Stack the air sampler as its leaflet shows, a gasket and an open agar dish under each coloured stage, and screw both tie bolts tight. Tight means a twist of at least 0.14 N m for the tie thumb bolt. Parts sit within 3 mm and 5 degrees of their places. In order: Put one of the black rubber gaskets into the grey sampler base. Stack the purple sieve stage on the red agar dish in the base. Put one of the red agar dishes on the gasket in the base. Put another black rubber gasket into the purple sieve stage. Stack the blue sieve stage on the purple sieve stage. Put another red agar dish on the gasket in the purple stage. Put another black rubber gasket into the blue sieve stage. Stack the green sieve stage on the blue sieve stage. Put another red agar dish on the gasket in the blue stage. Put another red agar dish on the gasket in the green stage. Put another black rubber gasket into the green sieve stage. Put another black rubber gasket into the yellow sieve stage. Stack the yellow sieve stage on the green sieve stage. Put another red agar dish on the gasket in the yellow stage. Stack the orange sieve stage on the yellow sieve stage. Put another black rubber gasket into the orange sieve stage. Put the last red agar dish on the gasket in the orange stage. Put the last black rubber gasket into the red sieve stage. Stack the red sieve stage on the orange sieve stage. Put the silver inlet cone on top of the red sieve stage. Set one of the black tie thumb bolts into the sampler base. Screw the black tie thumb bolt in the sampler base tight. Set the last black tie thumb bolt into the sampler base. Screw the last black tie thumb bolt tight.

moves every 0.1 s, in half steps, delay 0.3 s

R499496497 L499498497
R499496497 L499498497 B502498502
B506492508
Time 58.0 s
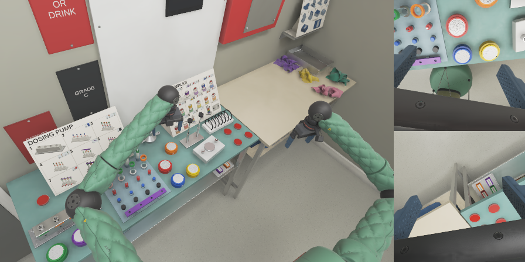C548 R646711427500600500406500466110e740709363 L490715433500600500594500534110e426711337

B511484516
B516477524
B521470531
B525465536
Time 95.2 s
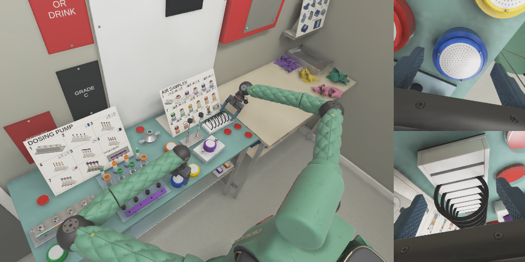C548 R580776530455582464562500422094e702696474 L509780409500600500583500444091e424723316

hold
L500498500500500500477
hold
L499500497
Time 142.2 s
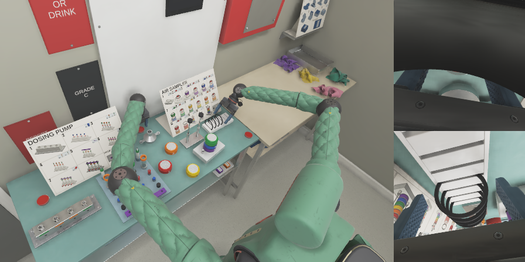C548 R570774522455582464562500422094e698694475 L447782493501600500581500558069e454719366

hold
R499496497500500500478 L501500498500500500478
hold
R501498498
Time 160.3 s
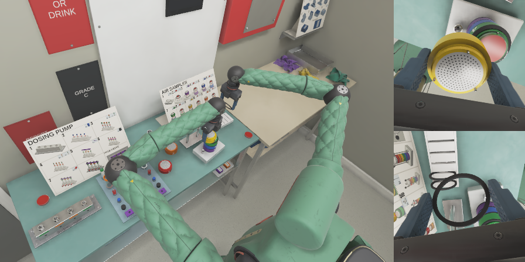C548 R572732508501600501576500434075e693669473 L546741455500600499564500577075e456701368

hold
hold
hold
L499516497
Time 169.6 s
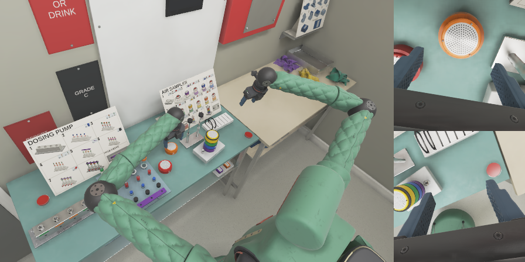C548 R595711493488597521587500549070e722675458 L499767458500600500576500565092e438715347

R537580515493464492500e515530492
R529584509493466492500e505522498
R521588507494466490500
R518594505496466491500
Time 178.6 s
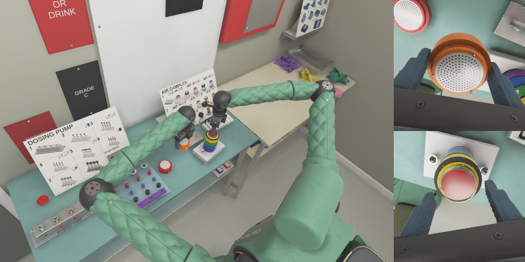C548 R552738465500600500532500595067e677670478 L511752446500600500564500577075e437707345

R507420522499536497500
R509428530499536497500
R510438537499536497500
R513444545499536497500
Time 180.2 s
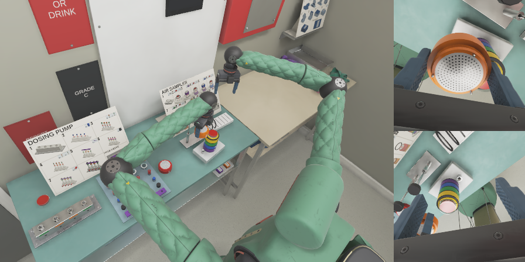C548 R563707506501600492599500515094e684660473 L537735458500600500552500585075e451699363

R503518515497516501500 L535512511502496501500
R500506504 L515506501
R499498497500502500500
L500496496
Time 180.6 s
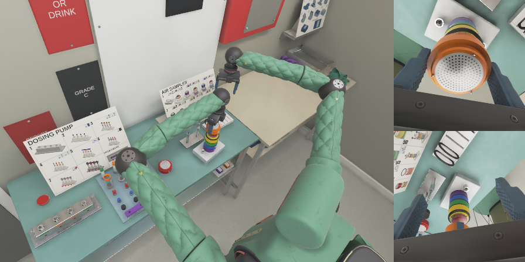C548 R565713514499599490600500494094e684662474 L551736464500600500546500589075e462697374

hold
hold
hold
hold
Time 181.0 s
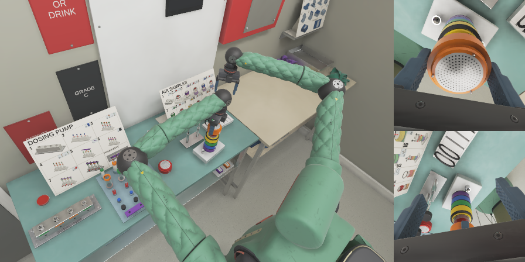C548 R565714514499599489600500492094e684663474 L552737464500600500545500589075e463697375

R499498497 L499496497
L499496497
R500496496
hold
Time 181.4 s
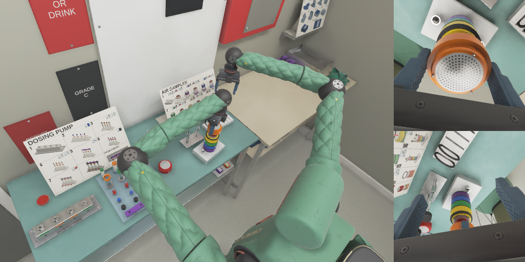C548 R565714515499599489600500492094e684663474 L552737464500600500545500589075e463698375

hold
L499516497500498500500
L499534497
L499534497501498498500
L499526497
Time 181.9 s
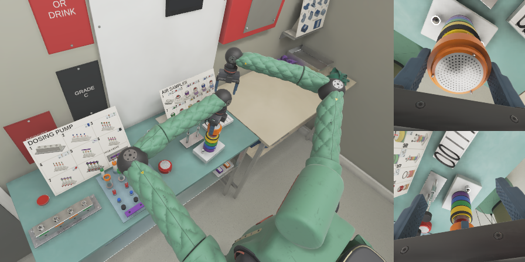C548 R565714515499599489600500492094e684663474 L552737464500600500545500589075e463698375

L500522496500498500500
L500516496
L500508496
L499502497500500500514
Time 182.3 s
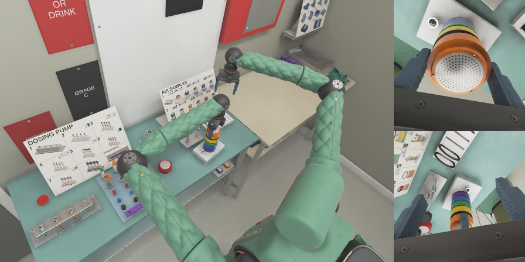C548 R565714515499599489600500492094e684663474 L552745464500600500544500590075e463702375

L499498497500500500513
hold
hold
hold
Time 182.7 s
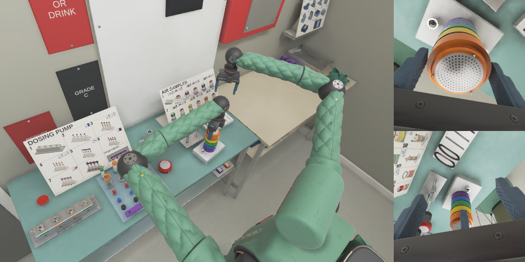C548 R565714515499599489600500492094e684663474 L552747464500600500543500590081e463704375

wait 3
L500496496
hold
hold
R501510498498504499500 L500482496
R503524499496508500500 L499464497e508484506
R504536500492514503500 L492444503e508474506
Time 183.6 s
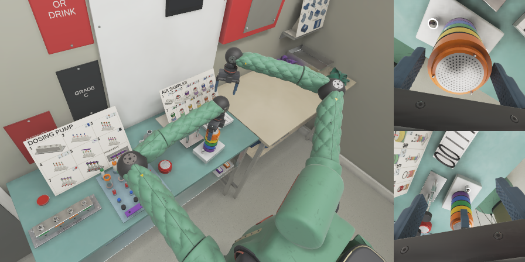C548 R565714515499599489600500492094e684663474 L552747464500600500543500590088e463704375

R506542501487520502500 L480428503500502500482e504466502
R505546503486524502500 L456424493500504500500
R504548502485526503500 L431428480500508500500
R502546501487526504500 L411448467500510500500
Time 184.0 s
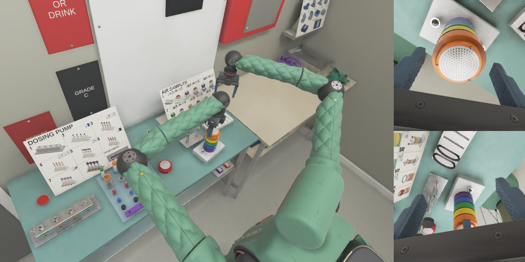C548 R566721515497599484599500484094e685665475 L550739465500600500544500590088e463700375

R501542498486526506500 L406472460500512500500
R501542498486526506500 L404492454500514500500
R502542501487524507500 L406502451500514500500e447516438
R500542500486524509500 L407508449500514500500e448514435
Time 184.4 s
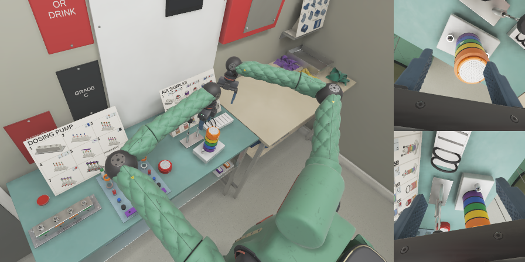C548 R566731516492597475595500468094e686671476 L537726461500600500548500588070e455693367

R500542500486526509500e500526504 L405512448500514500500e449518433
R498540499488526510500e500524504 L409514450500514500500e456522434
R496542500488526510500 L402512449500514500500
R496546500488526510500 L405514448499516502500
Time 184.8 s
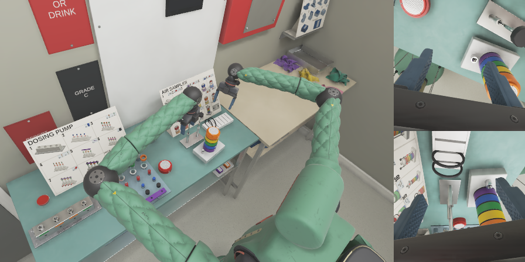C548 R566742517480592467585500448094e690678476 L513727450500600500559499581070e441695351

R495546497487526511500 L407514449497516501500
R491544495490524511500 L412514452498516499500
R489542494493520510500 L418512455500514500500e473512439
R489530492495514509500 L435508464500510500500
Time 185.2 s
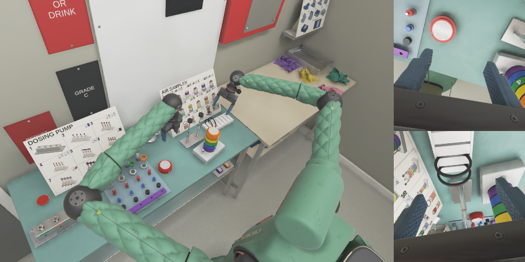C548 R565751517468588464575500433094e694683476 L494730440500600501567500575070e430699333

R490522488497508505500 L457504475500508500500
R495510493499504502500 L480502487
hold
hold
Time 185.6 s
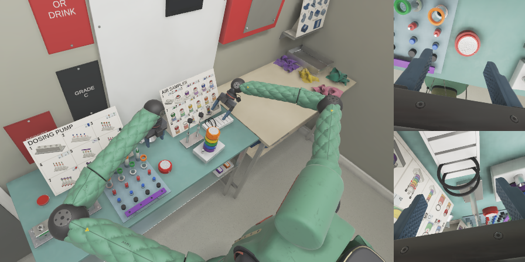C548 R563761517456582464564500423094e697689475 L477733431501600500574500567070e424701318

hold
hold
hold
hold
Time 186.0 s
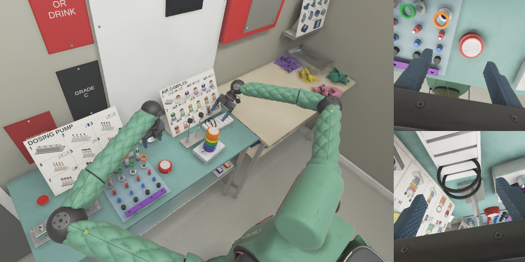C548 R563763516455582464562500422094e697689476 L474734430500600500575500566070e423702316

R498494495
hold
R499496497
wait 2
R495516493
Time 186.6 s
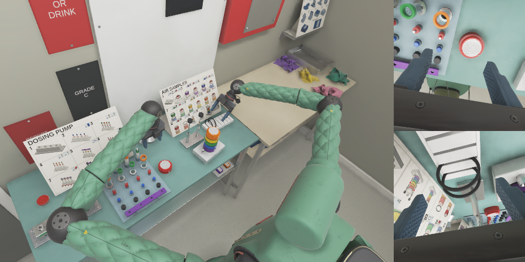C548 R562763516455582464562500422094e697689476 L474734430500600500575500566070e423702316

R490538488
R485554485
R482556484e459514517
R485540485
R492522489
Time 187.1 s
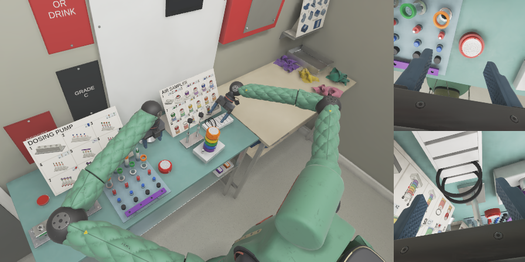C548 R561767515455582464562500422094e695691476 L474734430500600500575500566070e423702316

R497506494
hold
hold
R502496496500500500478
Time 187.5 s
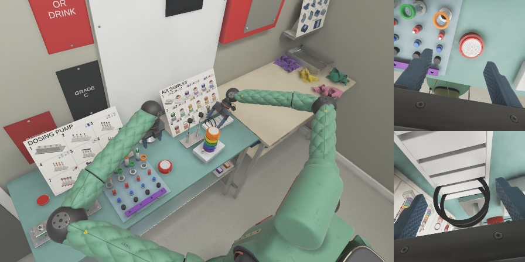C548 R558777513455582464562500422094e692692478 L474734430500600500575500566070e423702316

hold
R499498497
hold
hold
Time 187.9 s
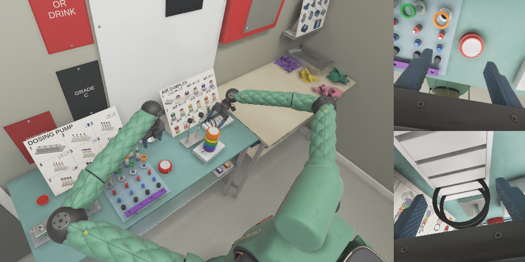C548 R558777512455582464562500422092e692693478 L474734430500600500575500566070e423702316

hold
R501480498 L482498486500502500500
R502464496501500498500 L460498477500504500500
R507444495506498492500 L437500465502506501500
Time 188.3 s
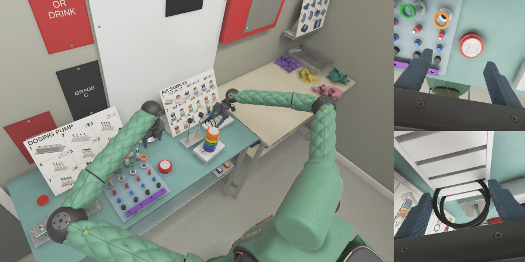C548 R558777512455582464562500422075e691693478 L474734430500600500575500566070e423702316

R513428496512494486500e487488504 L423504458502510501500e486506450
R518414496517492480500e481454501 L412506452500512500500
R524414497520490474500e476430499 L411508451500514500500
R523414499523490474500 L411512451500514500500
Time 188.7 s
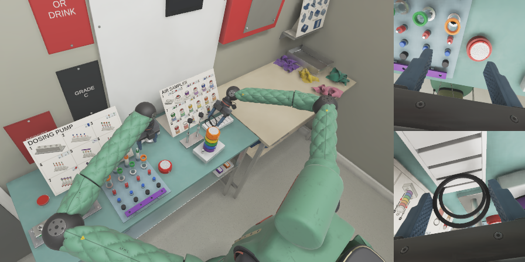C548 R559771512457583466563500422075e693690477 L466734426500600500577500564070e421703309

R523418499523490474500 L410516453500514500500
R522420498525488474500 L411518454500516500500
R519422494525488474500 L411520454499516502500
R515424488525490474500 L412520452499514502500e496508455
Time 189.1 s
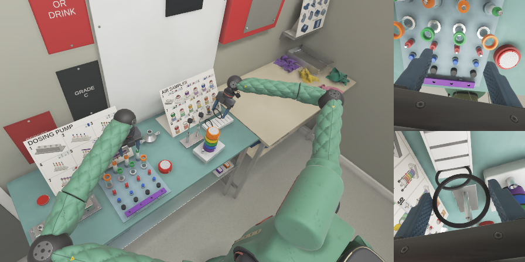C548 R563753512474594477568501427075e693679475 L447737416500600500583500555070e418704294

R514426482526490475500e467468503 L412520452500516500500e499506459
R508428475526490475500e467472503 L412522452500516500500e498510461
R503436468526490475500 L411524454500516500500e500516466
R494440461528490476500 L411522454502516501500e500508470
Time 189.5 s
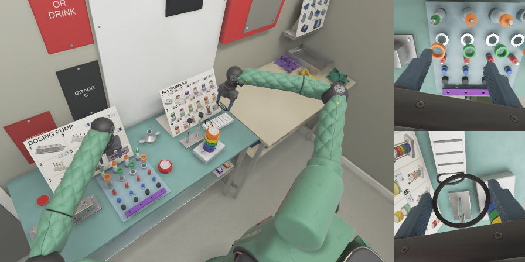C548 R567736511493600493574501432075e691668473 L427742406500600500589500545070e416706281

R487452451527490478500 L412524452501516503500
R482464443527490478500 L411522451499516502500
R479476441527490478500e434444502 L413518455500516500500
R475490440528490481500e425446501 L415522456500516500500
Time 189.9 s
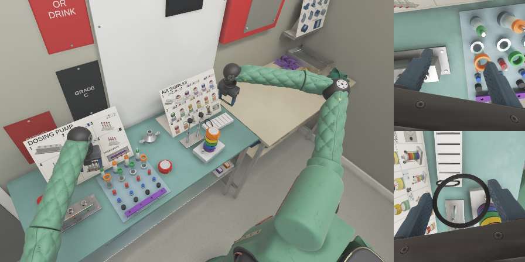C548 R568723506509599512578501438075e687660472 L410747397501600500594499535070e416708270

R473496439528490481500 L414522453501516503500
R474506437528490481500 L413526455501516503500
R473510434530490482500 L413526455500514500500
R474520432530488482500 L417530457500514500500
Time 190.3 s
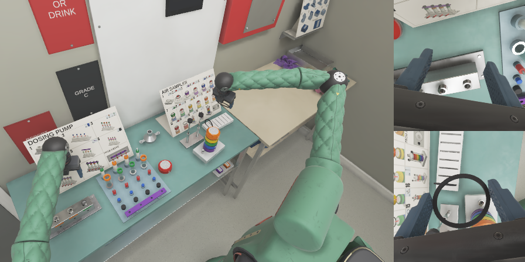C548 R563717492524590537583501445075e676649471 L387753385501600500598499521070e417709262

R477530436529490484500e389464492 L422532459501514503500
R481540441528490485500e382460484 L429540463501512503500
R487544448525492486500e385474487 L442546468499510502500
R494540461518494491500e407498497 L464540479499506502500
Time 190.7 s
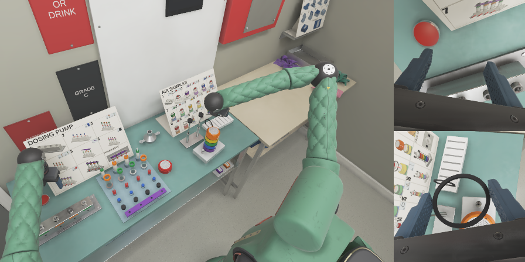C548 R557719480531577556587500451075e658640470 L370759377501600500599499511070e417711259

R498532474511496497500e434508502 L484530492499504502500
R502516488e461510502 L498514499
hold
hold
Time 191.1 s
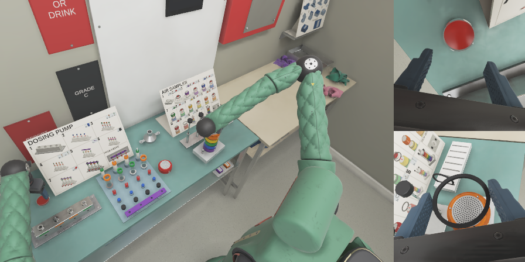C548 R552729467534559573591500458075e637634467 L354770368501600500600499502070e417714258

hold
L503498499
hold
R504500502
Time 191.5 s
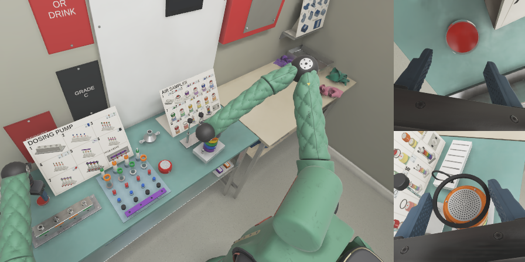C548 R552732465534558574591500458075e634634467 L353773368500600499600500501070e417715258

R507502504 L507496504
hold
hold
hold
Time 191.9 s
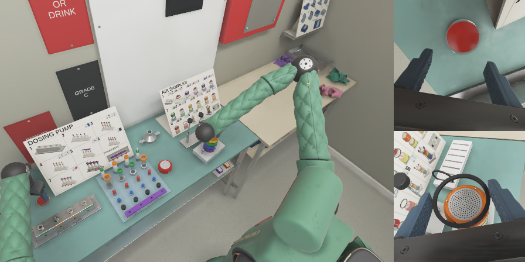C548 R552732465534558574591500458075e633634467 L353773368500600500600500501070e417715258

R503500499501500498500 L502500501
R504512502504500497500 L503514508
R504526502 L502528517
R504528502503500499500 L502540517e499516536
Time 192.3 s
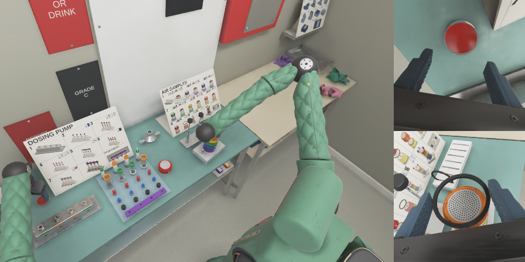C548 R552732466534558574591500458075e634634467 L354773369500600500600500501070e417715258

R504522502 L502544513
R503516499 L503532506
R504514497 L504518502502500501478
R504508497 L503504499
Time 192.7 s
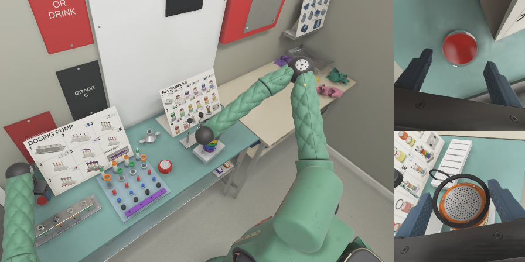C548 R553737466535555576591500458075e630637468 L354779372500600499600500501070e417717261

R504502500500500500514 L503498499
R504500502499500502513
hold
R503498499500500500500
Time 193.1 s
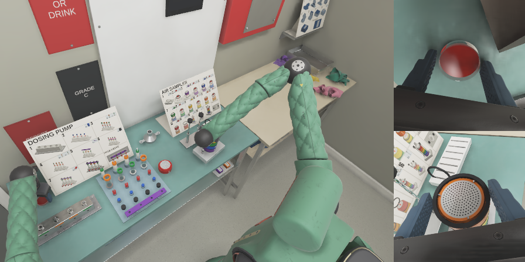C548 R553740466535555576591500458075e628638469 L353785372500600500600500501053e417719262

hold
hold
hold
hold
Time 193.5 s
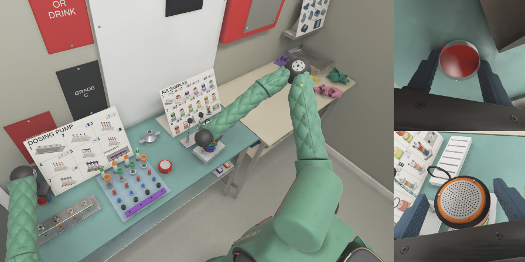C548 R553740466535555576591500458088e629639469 L353785373500600500600500501053e417719262

hold
R504498500 L503494499
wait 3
R503488499 L504482497
R503476499499500502500 L508466493
R505462498494502503500 L516444486
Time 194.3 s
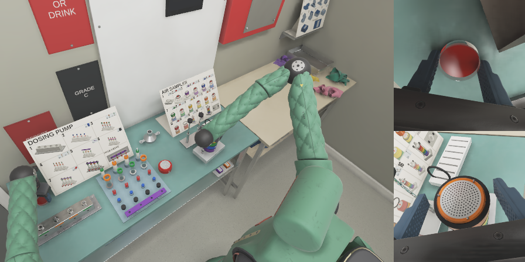C548 R553740466535555576591500459088e629639469 L353785372500600500600500501053e417719262

R505450498487504507506e532486494 L528426481
R507442504482506509500e547488495 L547418484
R509436509478508511500e562494498 L562416494e499476488
R511438517476508512500 L575424508e498478499
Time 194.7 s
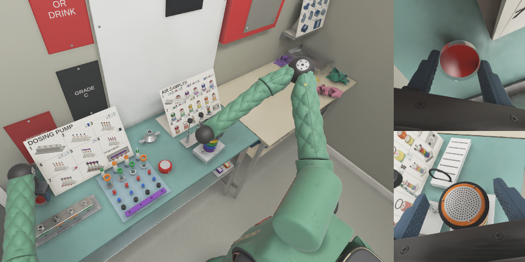C548 R553735466535559573591500458088e633637469 L356776370500600500600500501053e417717259

R515442528475508514500 L584436521e498484508
R517454536475508514500 L590450531
R520462544476508515500 L594456540
R522474548476508515500 L598466546
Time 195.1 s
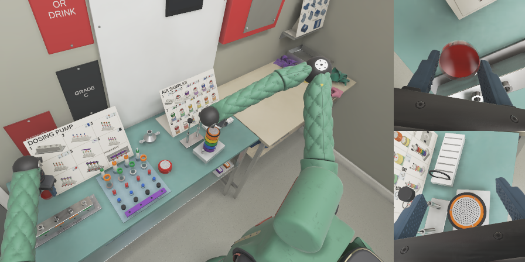C548 R555721469533573560588500452094e648634468 L370760370499600500600501501053e418711252

R524484549476508515500 L597472548
R524492549476508515500 L595476547e495498549
R523498551477510517500 L597476548e495490554
R521504550478510516500 L594474549
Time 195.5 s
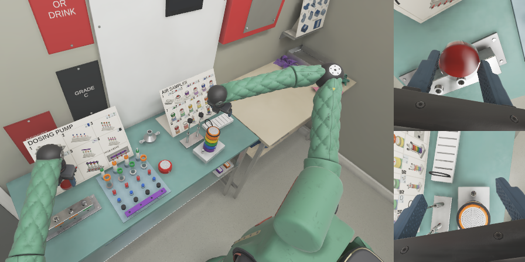C548 R558715477528585545585500448094e666640469 L387752378499600500600501501053e417709255

R521508550477508517500 L597474548
R520512549477508517500 L598474551
R521518547477508517500e525538508 L597476548
R515524544479508518500 L597476548
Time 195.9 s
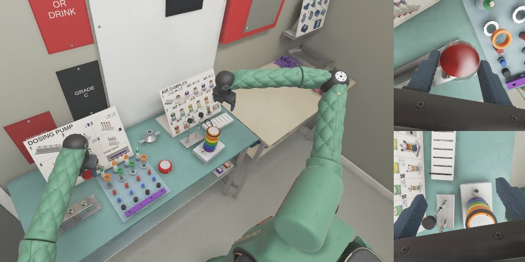C548 R563715490519595525581500441094e678649471 L410747390499600500600501501053e416707263

R512528542479508518500e503522506 L595474547e501494575
R507534538479508518500e507544513 L592476548e505492577
R503538533481508519500e508554515 L593474546e508492581
R500548530481508519500 L593476546e509494582
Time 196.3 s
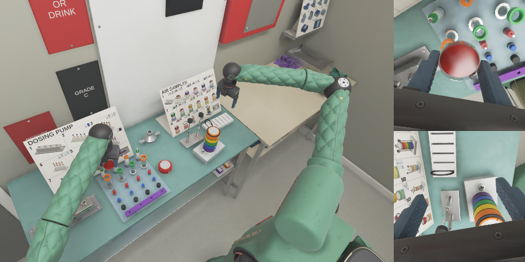C548 R566720500506600507577500437094e687658472 L431742401499600500600501501053e416707275

R495548522481508519500 L593476546e512496585
R492552516480510521500 L595476547e515496589
R489554512480508521500 L591476545e518494586
R485556508480508521500 L592474544e522492588
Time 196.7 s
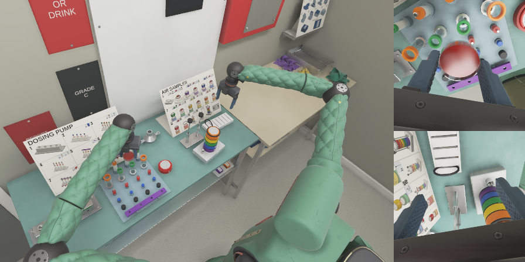C548 R566730508492599492573500432094e691667473 L452737412500600500600500501053e417704290

R482558504481508519500 L590476545e524494587
R481560501483508520500 L591476545e531490593
R479564498482508522500 L593476546e533488592
R481560497484508521500 L593474546e539490595
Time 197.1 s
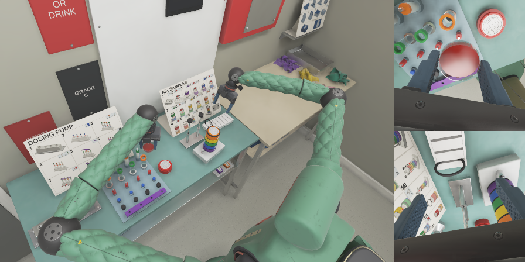C548 R564743511476594477569500427094e694676474 L473732423499600500600501501053e421701308

R481552497486508518500 L591472545e540488588
R485542494491506513500 L594478545e544486588
R488528496493504510500 L594478545e548454581
R495510497 L594478545e554448582
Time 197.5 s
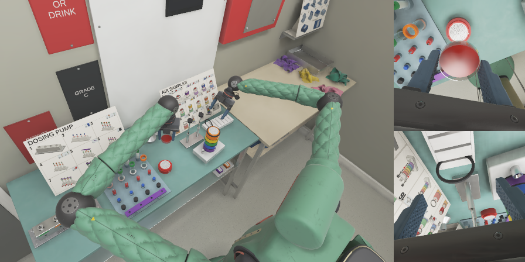C548 R559757512461586467564500423094e694685476 L493727435500600500600500501053e427697326

L592484544e555474581
L594492545e559496585
L593496546e561500582
L592504544e567502583
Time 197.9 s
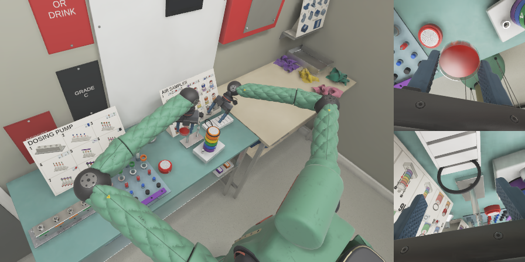C548 R558763512455582464562500422094e694689477 L514723445500600500600500501053e437688344

L592510544e568508578
L588516539e568514574
L582522534e563516565
L563520526
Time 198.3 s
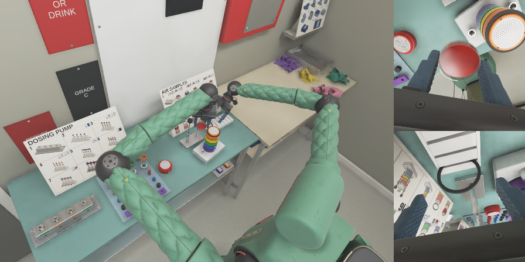C548 R557763512455582464562500422094e694689477 L535724456500600500600500501053e450686361

L542514515
L520506506
hold
hold
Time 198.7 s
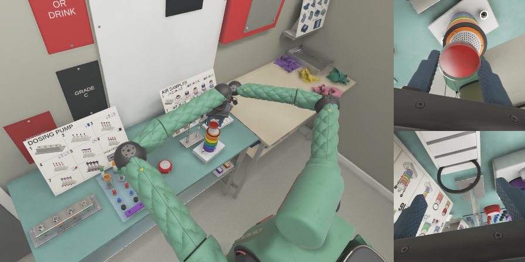C548 R558763512455582464562500422094e694689477 L550728463499600500600501501053e462687373

L500498496
hold
hold
R498496495
